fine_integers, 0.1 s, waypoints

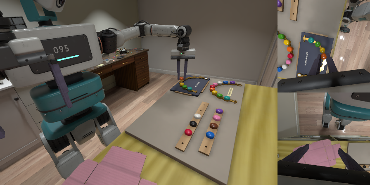R 305 -139 1053, 0 0 -100, 0 100 0, 128. L 283 568 900, 0 0 -100, -88 -47 0, 24. Base. Camera 666 -126 1221, -67 58 -47, 69 71 -10
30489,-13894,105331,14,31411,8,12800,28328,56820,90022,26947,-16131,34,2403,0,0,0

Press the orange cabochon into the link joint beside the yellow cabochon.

30524,-13831,105317,14,31409,-1,12800,27317,58077,88422,26961,-16149,-37,13,6,-3,-5
